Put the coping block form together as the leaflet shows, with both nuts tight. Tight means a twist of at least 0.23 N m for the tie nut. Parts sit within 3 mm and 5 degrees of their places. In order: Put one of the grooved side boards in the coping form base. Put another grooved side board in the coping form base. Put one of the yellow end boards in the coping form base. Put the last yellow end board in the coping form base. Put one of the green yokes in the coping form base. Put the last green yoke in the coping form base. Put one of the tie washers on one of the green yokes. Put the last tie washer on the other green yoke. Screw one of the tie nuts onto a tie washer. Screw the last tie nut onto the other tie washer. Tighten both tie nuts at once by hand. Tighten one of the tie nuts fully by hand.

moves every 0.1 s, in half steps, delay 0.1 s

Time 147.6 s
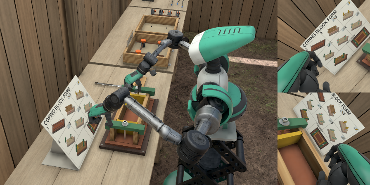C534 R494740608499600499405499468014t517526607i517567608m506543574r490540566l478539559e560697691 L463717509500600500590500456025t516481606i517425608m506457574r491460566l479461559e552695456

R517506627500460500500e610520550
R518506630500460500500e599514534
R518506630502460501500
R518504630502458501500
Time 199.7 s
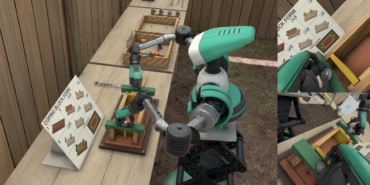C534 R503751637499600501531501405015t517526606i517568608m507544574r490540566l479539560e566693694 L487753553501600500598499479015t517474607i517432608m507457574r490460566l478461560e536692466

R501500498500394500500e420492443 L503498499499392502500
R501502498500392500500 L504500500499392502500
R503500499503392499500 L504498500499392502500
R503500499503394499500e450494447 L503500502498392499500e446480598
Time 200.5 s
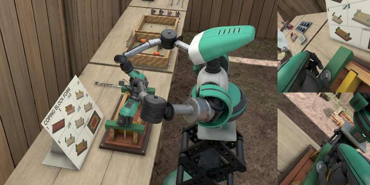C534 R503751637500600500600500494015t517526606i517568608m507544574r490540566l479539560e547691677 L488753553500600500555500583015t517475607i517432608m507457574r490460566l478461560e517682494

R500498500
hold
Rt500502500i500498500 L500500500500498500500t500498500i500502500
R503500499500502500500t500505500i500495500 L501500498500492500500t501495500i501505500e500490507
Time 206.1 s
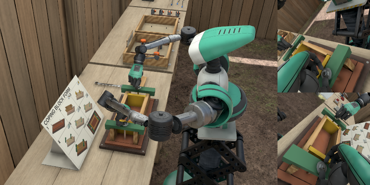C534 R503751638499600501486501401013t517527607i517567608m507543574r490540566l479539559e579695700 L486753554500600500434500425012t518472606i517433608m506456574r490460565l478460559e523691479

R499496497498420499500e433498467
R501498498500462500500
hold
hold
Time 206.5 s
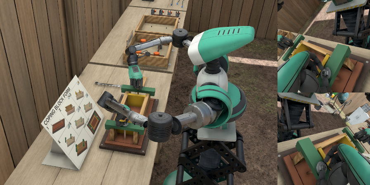C534 R503751637500600500532500405013t517527607i517567608m507543574r490540566l479539559e566697695 L486753554500600500434500425012t518472606i517433608m506456574r490460566l479461560e523692479

R500500500500498500500t500501500i500499500 L502500501500498500500i500501500
R501504498500488500500t500505500i501495500 L502504501500488500500t500495500i501505500
R502506497500480500500 L501506503500480500500
R501504498500486500500i501495500 L502502501500484500500i501505500
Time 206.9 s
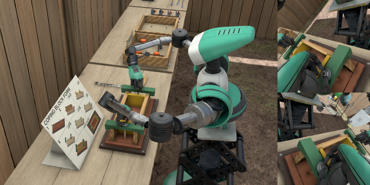C534 R503751637500600500537500407009t517529607i518564608m507543574r490540566l479539559e565697694 L487753554500600500438500421009t518470606i518436608m506457574r490460566l479461560e524692478

Rt500498500i500495500 L502500501500496500500t500503500i501505500
R501500498502504501500i500495500 Lt500503500i500505500
R501500498502508501500i500495500 L502500501500502500500i500505500
R500500500500520500500t500504498i500497498 L500500500500502500500t500496499i500504498
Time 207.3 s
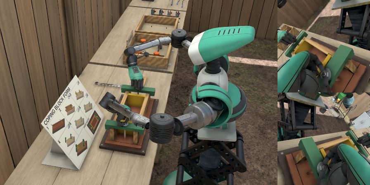C534 R503752637499600500539501408008t517528607i518558608m507543574r490540566l479539559e564697694 L487753555501600500441500419008t517472606i518441608m506457574r490460566l479461560e525692477

R499500502500536500500t501515493i502489493m500500497r500500498l500501498 L500500500500504500500t501486494i502512492m500500497r500499498l500500498
R498500503500562500500t503523488i504482487r500500497l501500497e550492525 L500500500500506500500t502477489i504519486r500500497
R499498502500584500500t503524486i505479484m500500497 L500498500502508501500t503477487i505521484m500500497l501500497
R501498503500594500500t503524485i506477483m500500497r500500497l501501498 L502498501502520501500t503475486i506524483m500500497r500500497
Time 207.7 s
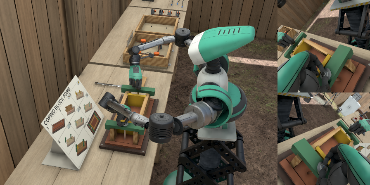C534 R503752637500600501505501400005t518531607i518559608m507543572r490540564l479539557e570697697 L487753554501600500438500421005t518469606i518441608m506456572r490460564l479461558e524692478

R501500503500596500500t502525484i505476482m500500497r500500497l501500498 L502500501500530500500t503475485i506524482m500500497r500500497l501499497
R501500503499594502500m500500497l500500498 L503500499500532500500m500500497
R502500501499592502500m500500497r500500497l500500498 L503500499500532500500i506524481m500500497r500500497l500500498e482494526
R502500501500590500500e533492508 L503500499498538499500m500500497l500500498
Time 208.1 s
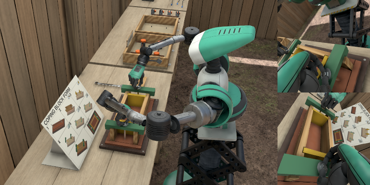C534 R502752638500600501439500420005t518532607i519559609m507543568r490540561l479539555e585697702 L487753554500600501424500435004t518468607i518441609m506456568r490460561l479460555e522693481

R502500501500590500500t503524484i505475481m500500497r500501497l500501498 L503500499498542499500
R502500501500582500500 L503500499500542500500t502476484m500500497r500499498l500499498
R502500501500572500500m500500497l500501498 L503500499500540500500
R502500501501564498500m500501498r499501498 L503500499500534500500
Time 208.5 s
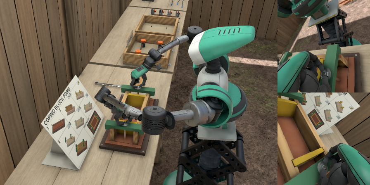C534 R502752638499600500403499477005t515532607i519560609m507543565r491541558l479541552e588695703 L487753555500600500407500465004t518468607i518441609m506456564r490459558l479459552e517692489

R502500501503558499500e468482488 L504500498500528500500m500499499r500499498l500499499
R501500503503550499500 L502500497500522500500
R501500503500544500500 L502500497500520500500
R502500504500536500500t508524483m500501499r500502499l500501499 L501500498500514500500m500499499r499498499
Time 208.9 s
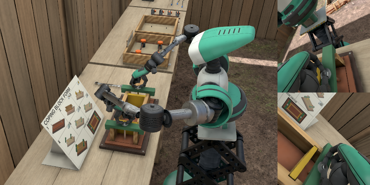C534 R503751638499600500400499510005t513532608i519560610m507544563r490542556l478541551e583693701 L487753554500600500402500480005t518468607i518441609m506455563r490458556l478459551e516692492

R502502504501530498500
R502502504501526498500
R502502504501522498500
R501502505501516498500
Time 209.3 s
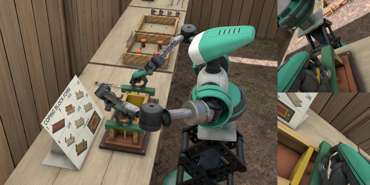C534 R503751638499600500404499529005t512532608i519560610m507545562r490543555l478542551e578691700 L487753554500600500401500485005t518468607i518441609m506455562r490457556l478458551e515692493

hold
Rt511524483
hold
Rt511523486i504476482
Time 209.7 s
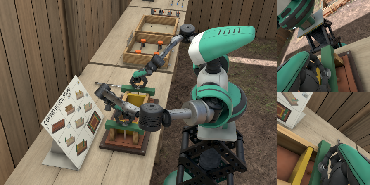C534 R503751638499600501406499533005t511532608i519560610m507545562r490543555l478542551e577691699 L488753554500600500401500485005t518468607i518441609m506455562r490457556l478458551e515692493

Rt505511494i501488493
Rt500499500i500500501
Ri500501500
Rt500498500i500502500
Rt500498500i500503500 L501500498
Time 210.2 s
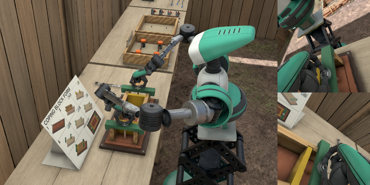C534 R503751639499600501406499534007t511531608i519560610m507545562r490543555l478542551e577691699 L488753555500600500401500485005t518468607i518441609m506455562r490457556l478458551e515692493

Rt500495501i500505500
Rt503495499i499508499m500499505r500498504l500498504
R501500498t504498500i498508499m500498507l500499503
Rt505500498i498506498m500499508r500498507l501498506
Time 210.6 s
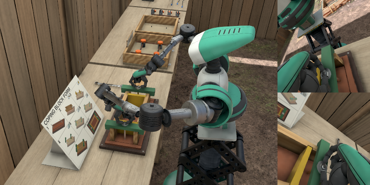C534 R503752639499600501406499534015t514526607i519568609m507544566r490542558l478540553e577691699 L488753555500600500401500485005t518468607i518441609m506455562r490457556l478458551e515692493

Ri498500499m499499507l501499502
Ri499497500r500500503l501498503
Ri500497500m500500503r500500502l501499503
Rr500500502
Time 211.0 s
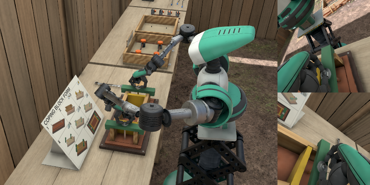C534 R503752639500600501406499534014t517527606i517568608m506543573r490541563l479539556e577691699 L488753555500600500401500485005t518468607i518441609m506455562r490457556l478458551e515692493

Ri500499500r500500502
R503496499500496500500r500500502l500500501
R504494500500490500500
R503494499498474499500r500499501
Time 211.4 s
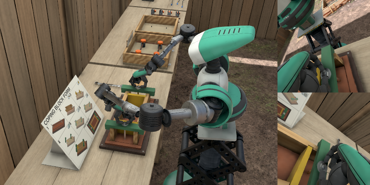C534 R503751639500600501405499531013t517527606i517566608m507543574r490541565l479539559e578691699 L488753555500600500401500485005t518468607i518441609m506455562r490457556l478458551e515692493

R500496500498454499500e541508513
R500498500500444500500
R500498500499442502500
R498500499499458502500
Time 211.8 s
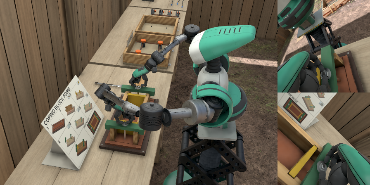C534 R503751639500600500400500493013t517527606i517566608m507543574r490540566l479538559e586694702 L488753554500600500401500485005t518468607i518441609m506455562r490457556l478458551e515691493

hold
R501498498500496500500
hold
hold
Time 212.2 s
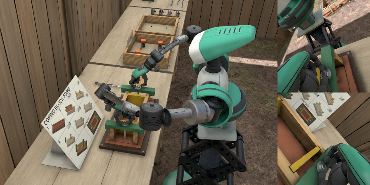C534 R503751639500600500401500485013t517527606i517566608m507543574r490540566l479538559e588694703 L488753554500600500401500485005t518468607i518441609m506455562r490457556l478458551e515691493

R498504499i500499500
R498506499t501504500i501495500
R498504499
Rt501504500i501495500
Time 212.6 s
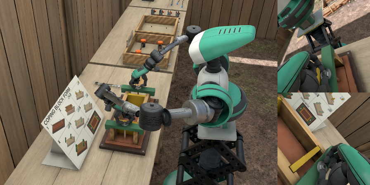C534 R502752639500600500401500485009t517530606i518563608m507543574r490540566l479538559e587694702 L488753554500600500401500485005t518468607i518441609m506455562r490457556l478458551e515691493

R500500500500502500500t500503500i500495500
R500500500500504500500t500497500i500495500
Rt500498500i500499500
R501500498500502500500t501508496i502492495m500500499r500500499l500501499
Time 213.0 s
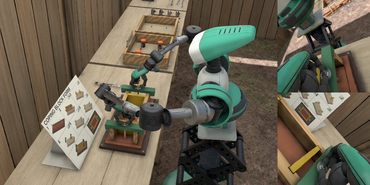C534 R502752639500600500401500487008t517529606i518559609m507543574r490540566l479538559e587694702 L488753554500600500401500485005t518468607i518441609m506455562r490457556l478458551e515691493

R503500499500504500500t502518492i504484489m500500497r500500497l501501498
R503498499500508500500t503524487i505479484l501500497 Lt501476484i506525480
R501498498500520500500m500500497r500500497l501500497
R502500501500530500500t504524486i506476483m500500497r500500497
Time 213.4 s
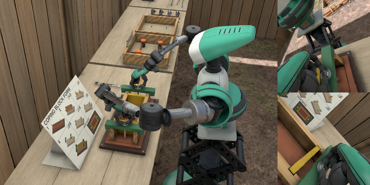C534 R502752639500600500400500492005t517532606i518559608m507544571r490540563l479539557e587694702 L488753554500600500401500485005t518468607i518441609m506455562r490457556l478458551e515691493

R502500501500522500500m500500497r500500497l500500498
R502500501500514500500t505524485i506476482m500500497r500500497l500500498
R501502503500520500500e484490495
R501502503500530500500i506475481m500500497r500501497l500501498
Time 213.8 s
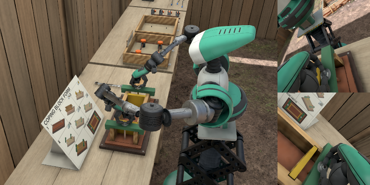C534 R503751638500600500400500509005t514532607i518560609m507544567r490540560l479539554e583693701 L488753554500600500401500485005t517468607i518441609m506455562r490457556l478458551e515691493

R502502504501532498500
R502502504501528498500
R501502505501524498500t508524484i505475481m500501498r500501498l500501499
R501502505502522501500
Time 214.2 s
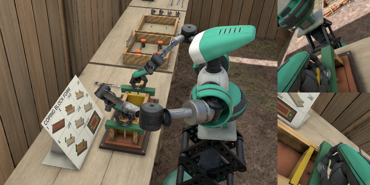C534 R503751638500600500404500528005t512532607i519560609m507544565r490541557l479540552e578691699 L488753554500600500401500485005t517468607i518441609m506455562r490457556l478458551e515691493

hold
R501502505500508500500t510524484m500501499r499501499l500501499
hold
hold
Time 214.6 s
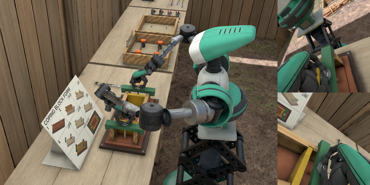C534 R503751638499600500406499534006t512533607i519560610m507545563r490542556l478542551e577691699 L488753554500600500401500485005t517468607i518441609m506455562r490457556l478458551e515691493

Rt509519488i503480486r500501500 Lt502481488i504520486
Rt503507497i500492496r501500500 Lt500493496i501508496
Rt500499500i500501500 Lt500501500i500499500
Rt500498500r500499500 Lt500502500
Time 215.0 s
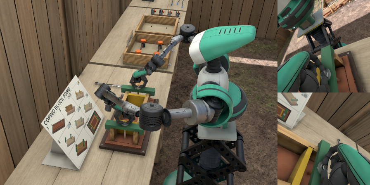C534 R503751638499600500406499534006t512532607i519560610m507545563r490542556l478542551e577691699 L488753554500600500401500485005t516468607i518441609m506455562r490457556l478458551e515691493

Rt500497500i501502500 Lt500503500i500498500
Rt500497500i500503500 Lt501503500i500498500
Rt500495500i499508500m500499502r500500502l500499501 Lt500506501i499493499m500501502r500501501l500501501
Rt502492500i498512499m500499505r500499504l501498503 Lt500508499i498488498m500501505r500501502l500501504
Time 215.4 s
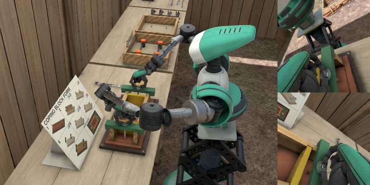C534 R503752639499600500406499535011t512528607i519564609m507545563r490541556l478542551e577691699 L488754554500600500401500485011t517472607i518437609m506455563r490457556l478459551e515691493

Rt503495499i498511498m500500506r500501505l501498506 Lt500505499i499490498m500501506r500502506l500501503
R500500500t504497499i498505498m500500506r500499506l501498504 Lt500501499i499496499m500500506r500501504l501501505
Ri499499499m500500505l500500502 Li500501500m500500506r500501507l501501504
Rt502500500m499499505r500498503l500500502 Lm500500505r500501505l500500503
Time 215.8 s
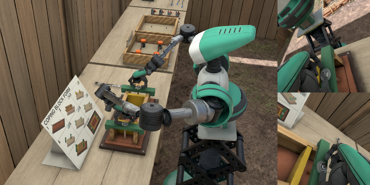C534 R503752639499600500406499535021t515523606i517574607m507545570r490541562l479539556e577691699 L488754554500600500401500485020t516477607i517428607m506456569r490459561l478460556e515691493

R501496498i500497500r500500502l500500502 L500496500m500501504l500500502
R500482500r500500502 L500480500i500501500
R500464496500498500500m500500501l500500502e502482497 L499460497500496500500r500500501e499494497
R495454474500494500500e484470488 L495446485500476500500l501500501e513480475
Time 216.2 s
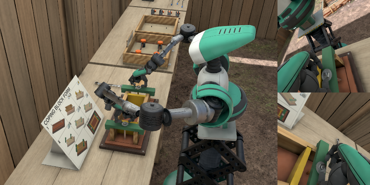C534 R503749639499600500406499534019t517523606i517571607m506544574r490540565l479539558e577691699 L487751554500600500401500484017t516476607i517430608m506457574r490460565l478460558e515691493

R487454443501490498500 L488444469500454500500e526478457
R479464410500486500500 L478446459500438500500e536482447
R478484389500482500500 L476460451500428500500l500501501e538496441
R476494381500478500500 L474464450500424500500e544498438
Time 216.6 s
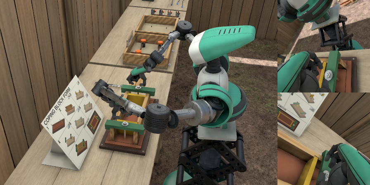C534 R500741625500600500404500526019t517523606i517570607m506544574r490540566l478539559e569684694 L484739548500600500413500450017t516476607i517431607m506457574r490460566l479460559e520687485

R474498380500478500500 L475464452500422500500e552498438
R476500381500480500500 L475466452500422500500e551504442
R476502381499480502500 L475468452502424501500e554506446
R474504380497478501500 L475470452502424501500e556506450
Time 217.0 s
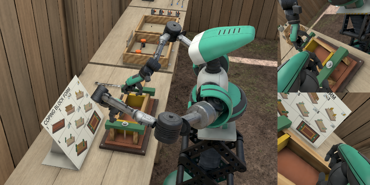C534 R494741598500600501401500511019t517523606i517570607m506544574r490540566l478539559e551679677 L478732537500600500455500411017t516476607i517431607m506457574r490460566l478461560e530687472

R473504381497478501500 L475470452500422500500
R475504382499480502500 L475470452498422499500
R476502385499480502500e461506409 L475472452500424500500
R478502401499482502500e471508420 L475472452500424500500
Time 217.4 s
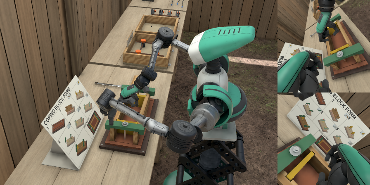C534 R489742572500600501400500495019t517523606i517570607m506544574r490540566l478539559e538680658 L472726527500600500511500401017t516476607i517431607m506457574r490460566l478461560e542689463

R479500418499484502500e480510432 L475472452500422500500
R485500440499488502500e488510451 L477470453499422502500
R490502462499494502500e491508469 L478474454498424499500
R494500483e497504486 L478474459500432500500
